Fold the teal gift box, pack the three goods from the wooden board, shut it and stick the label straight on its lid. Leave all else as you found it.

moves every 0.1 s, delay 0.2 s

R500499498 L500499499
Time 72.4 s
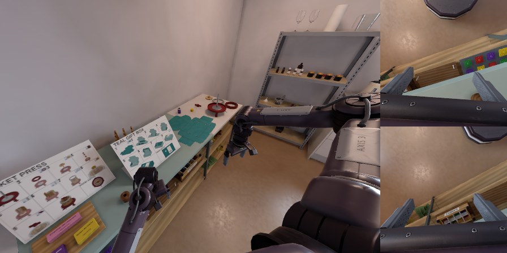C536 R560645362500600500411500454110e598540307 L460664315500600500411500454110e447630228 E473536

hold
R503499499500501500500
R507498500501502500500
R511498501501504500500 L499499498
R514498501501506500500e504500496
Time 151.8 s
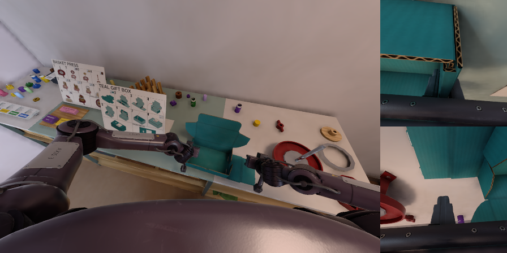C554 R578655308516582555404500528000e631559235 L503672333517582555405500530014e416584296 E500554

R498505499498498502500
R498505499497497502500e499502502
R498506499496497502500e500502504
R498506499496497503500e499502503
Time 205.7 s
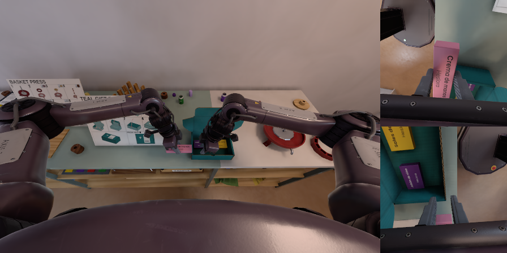C554 R515645315474597500500500400026e601569291 L487645316526596488500512599036e403563295 E500554

B499469500
B499472500
B499476500
B500480499
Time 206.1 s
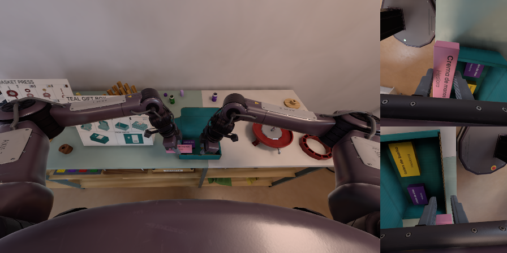C554 R515645315474597500500500400026e601569291 L487645316526596488500512599036e403563295 E500554

B500485499
B500489500
B500493500
hold
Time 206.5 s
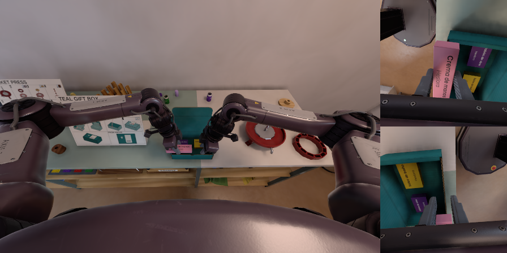C554 R514645315474597500500500400026e601569291 L487645316525596488500512599036e403563295 E500554

hold
hold
L516511509
L532523519
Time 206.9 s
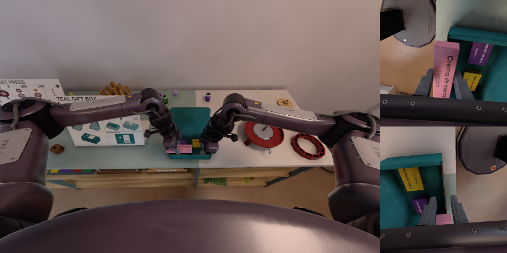C554 R515645315474597500500500400026e601569291 L487645316526596488500512599036e403563295 E500554

L531530518
L522534513
L511538505
L502539500
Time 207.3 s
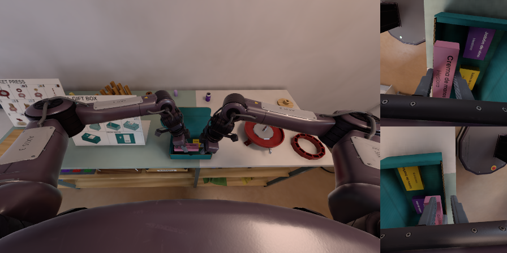C555 R515645315474597500500500400026e601569291 L498656323525596488500513599036e417570301 E500554

L498531499
L498521500
L500511503
L500504507
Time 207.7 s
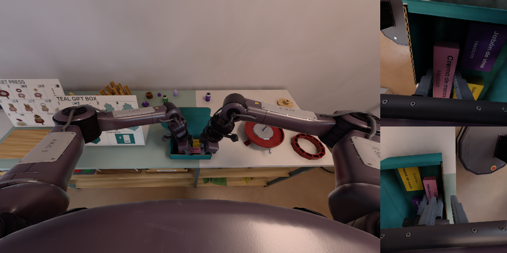C554 R515645315474597500500500400026e601569291 L500670324525596488500513599036e421576300 E500554

L500500510
L499500510501500500506e508496504
L499500506
L499500502500500500500
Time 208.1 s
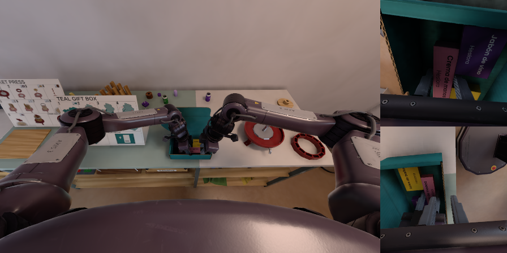C554 R515645315474597500500500400026e601569291 L500673327526596488500512599036e423577301 E500554

hold
hold
hold
R505495501 L500478497
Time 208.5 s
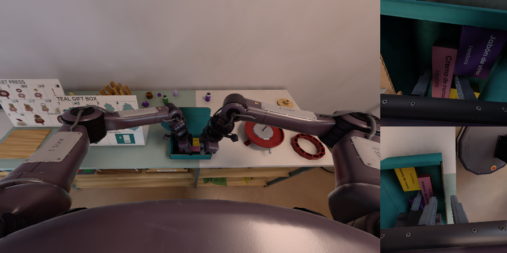C555 R515645315474597500500500400026e601569291 L500674329526596488500512599042e424576301 E500554

R510491504500499500500 L499457495500501500484
R513489506501497499500e507488498 L495450496501502500500
R513489507502494499500e505483500 L488454495502504501500
R513488509502490498500e504481501 L475460496505510501500
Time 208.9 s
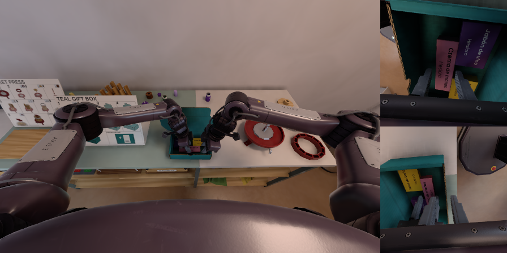C555 R517643316474597500500500400026e603568290 L500664329526596488501512599042e421572301 E500554

R514487511503487497500e500481503 L463465496507516502500
R514487512504484496500e500475503 L457467497508518502500
R515486512504481496500e499471505 L456468497509519502500e469467486
R514486511504478496500e496469504 L459470497508521503500e474467485
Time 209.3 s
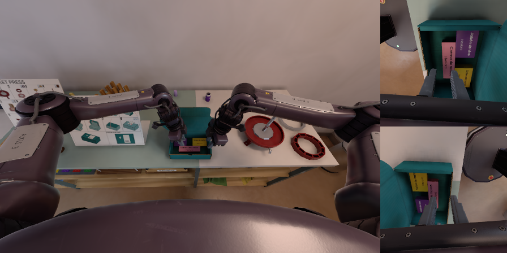C555 R523638320477597500515503401026e605560290 L489646327522597492515504599026e410561299 E500554

R513486510504475496500e493473504 L465472499507524503500e480467486
R513487509504471495500e491475505 L475479502505529504500e495470494
R512487508503467495500e488475506 L485484505504535505500e508471502
R511487508503464494500e486473506 L490487507503538506500e514472506
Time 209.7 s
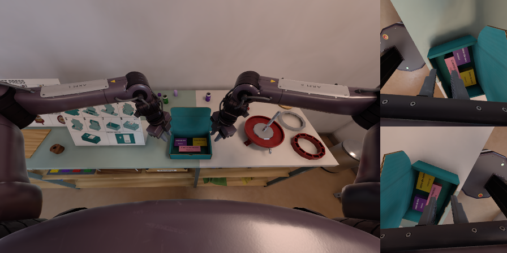C554 R530632326483599499547507412026e604547291 L472633327517598499546493589026e398547292 E500554

R510487507504462494500e484472505 L491487508503538506500e515477506
R508488508503462495500e484476504 L491488508503538505500e514482505
R507490508502462495500 L493490508502538505500
R505492510502461495500 L495492510501539504500
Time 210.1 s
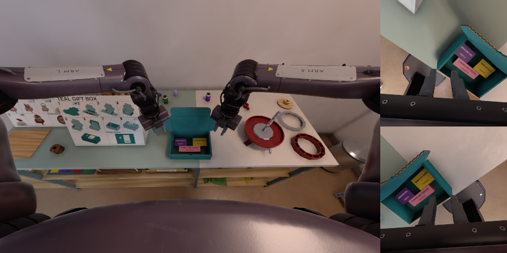C555 R535627330493600498586505449026e599535292 L466627330508600497586495550026e401535293 E500554

R504494513501461496500 L497495512500539503500
R502498514499461497500 L498498514499539503500
R500500515498461497500e476491509 L499500515498539503500
R500501515498461497500e474491509 L500501516498539503500e526491509
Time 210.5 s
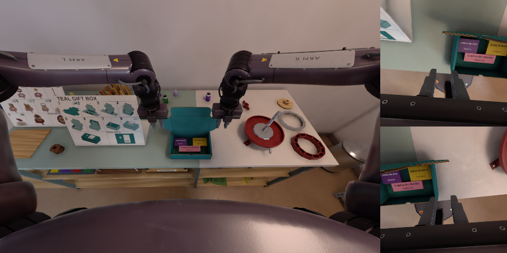C554 R537623335501600498600499506026e593528295 L464623335500600497600500493026e408530295 E500554

R499501516498461497500e475497510 L501502516498539502500e527491509
R499502516497461497500 L502501516497539502500e527493508
R499503516497461497500 L501502516497539503500e525500509
R499502517497461497500 L501502517497539503500
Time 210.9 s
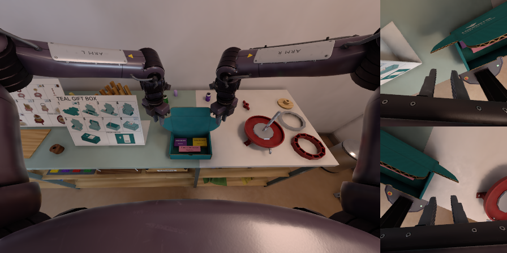C555 R537624342507600497579496561026e583525298 L464624342493600496578503438026e418526298 E500554

R499501516497464497500 L501503515497536502500
R499501509499478499500 L501501509499522501500
R500500501500493500500
hold
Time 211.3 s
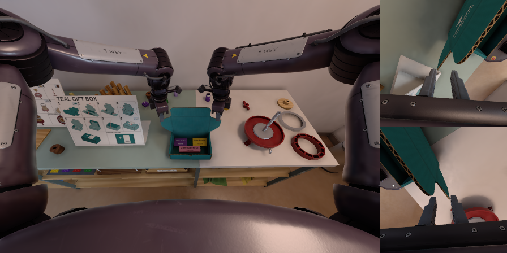C555 R537625350514599497532498595026e572523300 L464625350487599497531502405026e428525301 E500554

L500499498500500500500
hold
hold
hold
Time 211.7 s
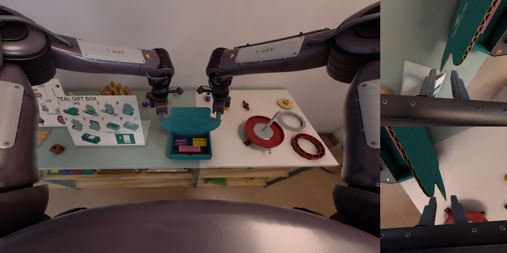C555 R537625351514599498526498597026e571523301 L464625351486599498525502403026e428524301 E500554

hold
R501511498 L498512499
R503523497500500500494e502523508 L497523500500501500494
R503523496499500500500e503523507 L497522498
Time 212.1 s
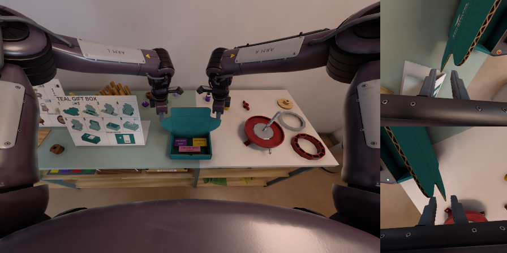C555 R537626351514599498526498596026e572523300 L464626351486599498525502403026e429524301 E500554

R503515495498501500488 L498514495499500500488
R501506492498501500500 L499506491498499500500
R499501489498500501500 L501501489497500499500
R499498492 L501499491498500499500
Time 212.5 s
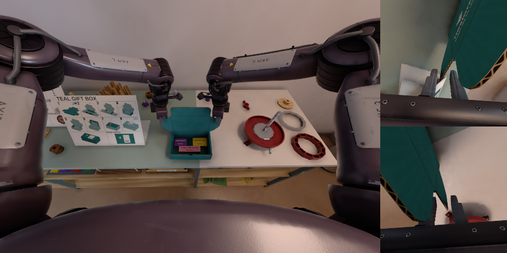C555 R538634349514599496527500596026e573530302 L463634350486599497525501403015e428529302 E500554

R499498496499500500500
R500499499
R500500499500500500486 L500500500500500500486
R500500499
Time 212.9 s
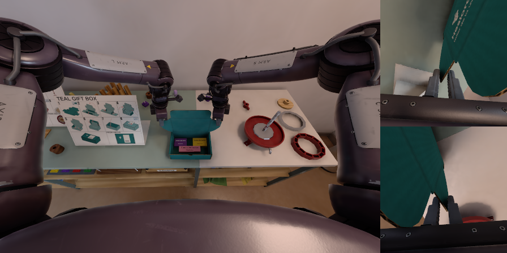C555 R537634347513599494527502596014e574530303 L463634348487599495525498403014e428529303 E500554

L500499498
hold
hold
hold
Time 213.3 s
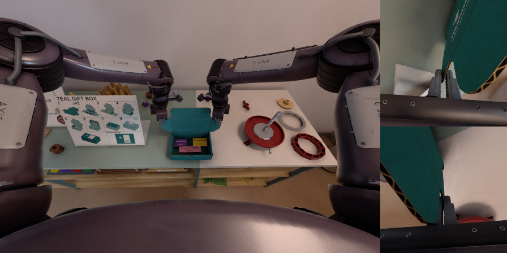C555 R537634347513599494527502596002e574530302 L463635348486599494525498403004e428529303 E500554

hold
hold
R498500492501515500506 L502499492501485500506
R496500486502529499500 L505499485502471501500
R494501484503533500500 L506500484502467500500
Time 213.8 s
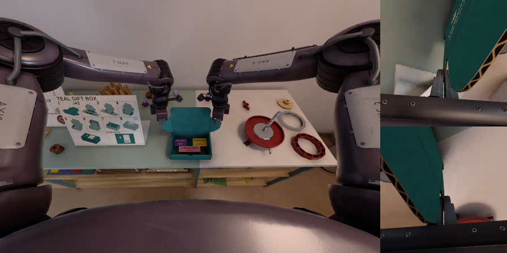C555 R537634347513599494529502596002e573530302 L463635348487599495527498404002e428529303 E500554

R492501485502533500500 L508500486502467500500
R491501486502533501500 L509500487502468500500
R490501488502532501500 L510500488502468499500
R488502488503532501500 L511501489502468499500
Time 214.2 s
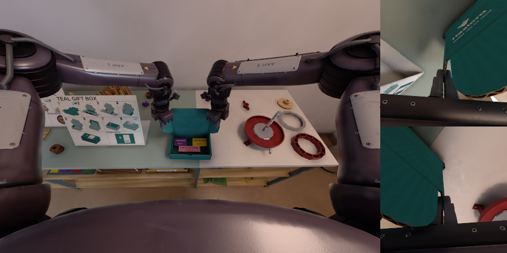C555 R534634341510599492571499570003e578533302 L466635342490599492570502429002e423533302 E500554

R487502489504532502500 L511501489504468498500
R487504489506531503500 L511502489506469497500
R488505489508529503500 L511503489508471497500
R489507488510525504500e513507496 L511505489511474496500
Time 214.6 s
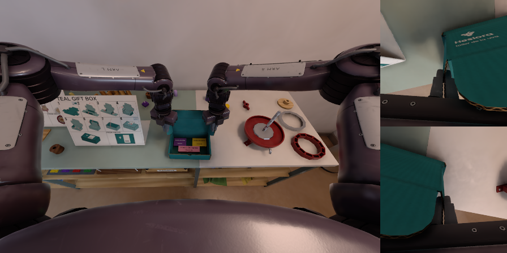C555 R528635336503600496597498523003e584538301 L472636337497600496597502475003e417538301 E500554

R491508488513521505500 L509506489513478496500
R493511487515516504500 L506509488515485496500
R495513487517511503500 L504511488517490497500
R498514488517505502500 L502512488517494498500
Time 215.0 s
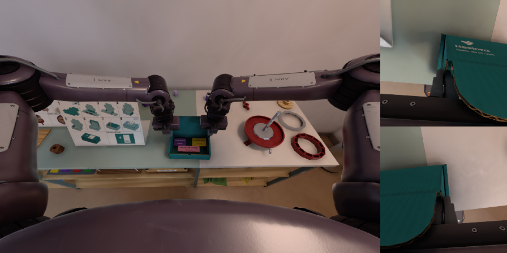C554 R525638333499599513600502493003e589540300 L476639333501599512600498505003e412541300 E500554

R500515488517501501500 L500512489517498499500
R501517489517500500500 L500513490517501500500
R501517490517499499500 L499513491517502501500
R502518491517497498500 L499514492518503502500e510513506
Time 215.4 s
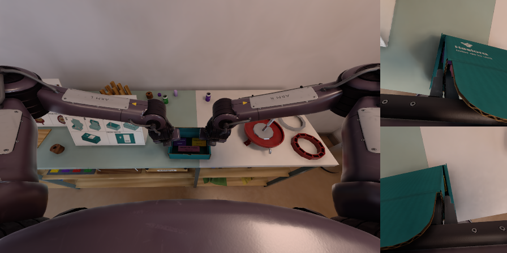C554 R524643328498592540599507488003e591545300 L476644328502592539599493511003e409545299 E500554

R502519492517497497500 L498515493518503502500e513514505
R502519493517497496500 L498515494517503503500
R502517495516497496500 L498513495516503503500
R502511496510498498500 L499507496510502501500
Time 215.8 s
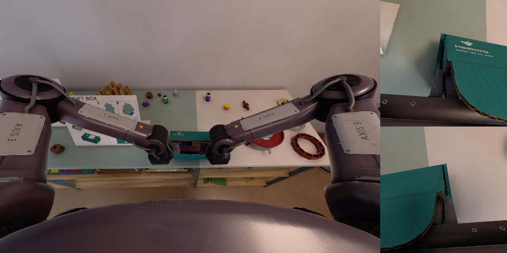C554 R524650325499577563600507493003e586552302 L475651325502578563600494505003e412552302 E500554

hold
hold
hold
R500499499500500500500
hold
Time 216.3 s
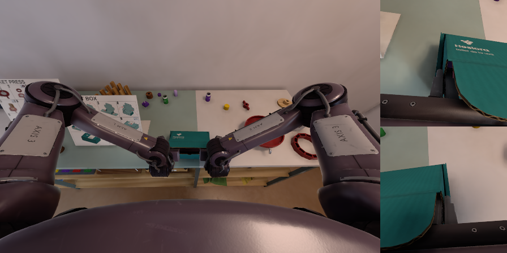C554 R525654324499569572600505496003e581559304 L475655324502570572600496502002e417557303 E500554

L501498499
hold
R500499499
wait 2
L501498498501500500500
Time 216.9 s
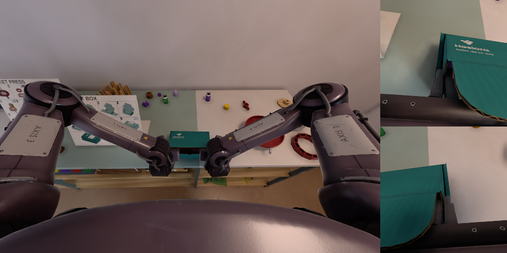C554 R525653324499569572600505496003e582559303 L475654324502570571600496502002e417557303 E500554

hold
R499499498500500500511
hold
L501498499
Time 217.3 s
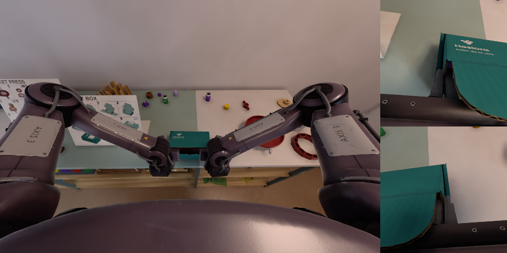C554 R525653324499569572600504497003e582559303 L475654324501570571600496502002e416558303 E500554

hold
hold
R500499499
R500497496
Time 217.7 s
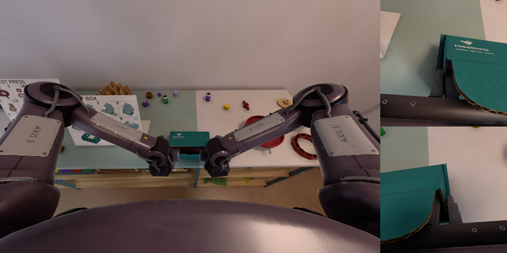C554 R525653324499569572600504496014e582559303 L475654324502570571600496502002e416557303 E500554

R500493490
R501490486500501500500
R498488485500500500500e516534487
R499488486500500500540e526546476
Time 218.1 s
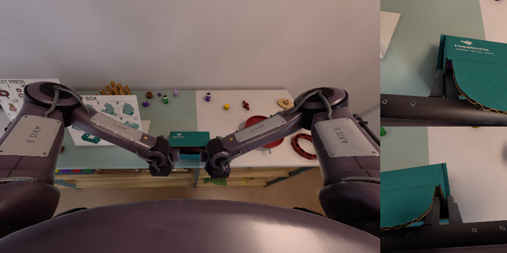C554 R525652321499569572600504496014e583561303 L475654324502570571600496502002e416557303 E500554

R505491492499501502540e524511485
R509495498496503505540e513462504
R507495502495503507540e509443508
R506496501494503508540e512450499
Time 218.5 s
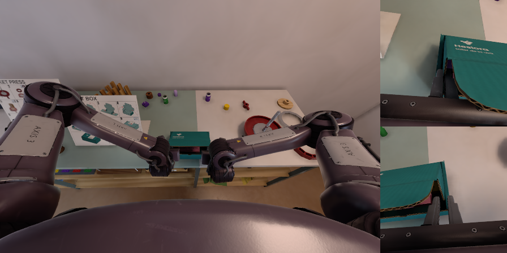C554 R526648318499571570600507495014e592574295 L475654324502570571600496502002e416557303 E500554

R506496500494503508540e517464492
R507496500494503508500e522476485
R512497504490505513500e539481468
R517497509486507520500
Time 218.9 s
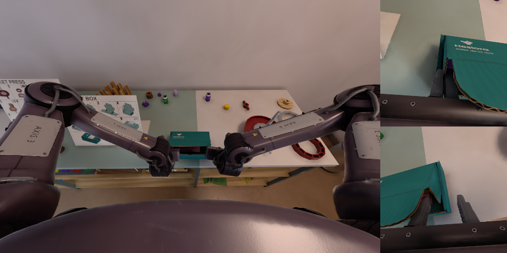C554 R530647319493576564598518489056e598554295 L475654324502570572600496502002e417558303 E500554

R518494513484509523536e547494447
R518495515480511524500e537509451
R516497515476514523500e521510466
R510499514473518517500e501502499
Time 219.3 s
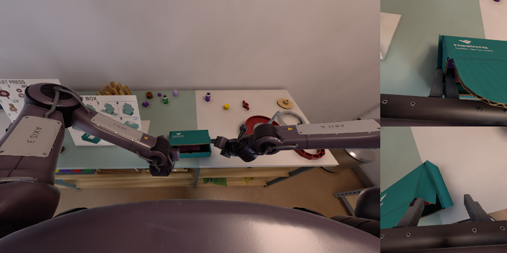C554 R536645323476584548587541472081e616548278 L475654325501569572600497502003e416558303 E500554

R501501513470519511500
R495503511468519507500
R493503510466519505500
R492502509466519505500
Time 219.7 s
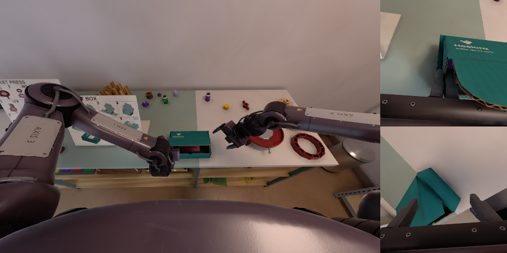C554 R540645330464591519563539433096e619549274 L475654325501570572600496502002e416558303 E500554

R491501509467519505500
R491500510467519505500
R490499511467519505500
R490499511467519505500
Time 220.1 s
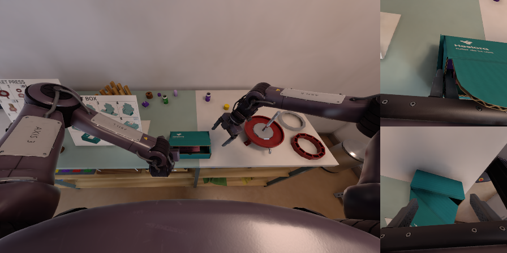C554 R536646334457589483537500407096e608551288 L475654324501570572600496502002e416558302 E500554

R490499512467519505500e446514529
R491499512469519505500e440517526
R489496514472518505500e442521518
R479497512477515506500e455524509
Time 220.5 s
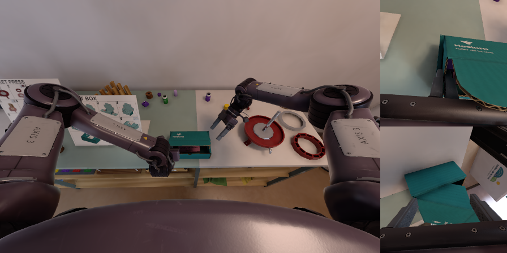C555 R532646340442568456512454412096e589557300 L475654324501570572600496502002e416558302 E500554

R470499508483512507500e468528501
R459503504491510507500e475527498
R450505503498509507500e478524497
R449506501500507506500
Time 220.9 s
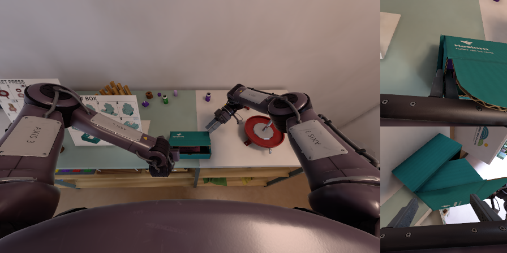C555 R522647345426547452500429430096e570567305 L475654324501570572600496502002e416558302 E500554

R455507498500506505500
R470509494501504503500
R485511491
R495507494
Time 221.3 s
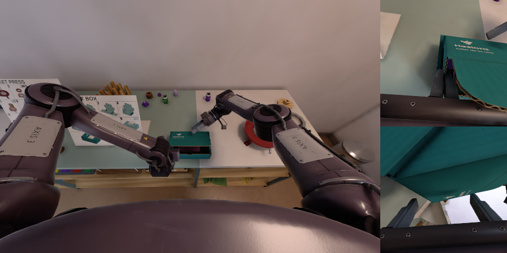C555 R501650345418540459499428431096e561576303 L475654324501570572600496502002e416558302 E500554

hold
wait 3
R500499497
R501499496
hold
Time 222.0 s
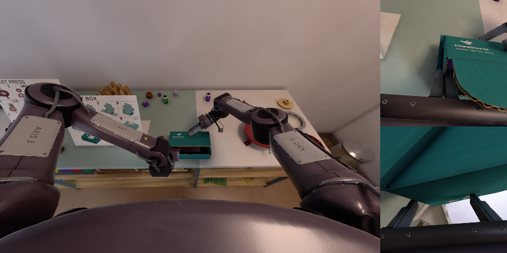C555 R499653344418540460499428430096e560579303 L475654324501570572600496502002e416558302 E500554

hold
hold
L501499499500500500512
hold
hold
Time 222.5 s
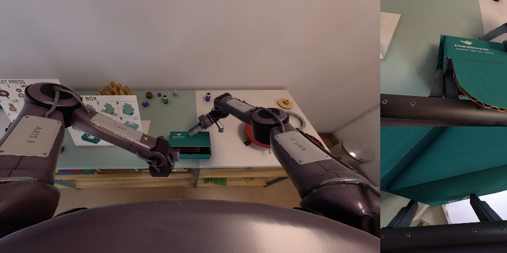C555 R499653344418540460499428430096e560579303 L475654324502570572600496502002e416558302 E500554

hold
hold
hold
L501494492
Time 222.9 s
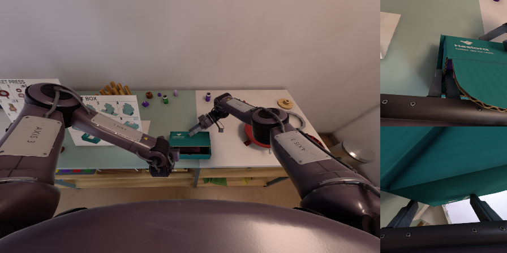C555 R499653344418540460499428430096e560579303 L475654324501570572600496502013e416558302 E500554

L501484481500500499500
L499479475497497496486
L495482477490492488500
L493487480483487480500
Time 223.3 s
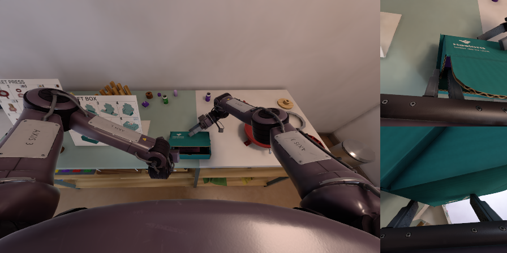C555 R499653344418540460499428431096e560579302 L475651320502570572600495502014e412562300 E500554

L496488482479485476500
L499489482478484475500
L501489484477482478500e470487470
L504489486475480482500e485489485
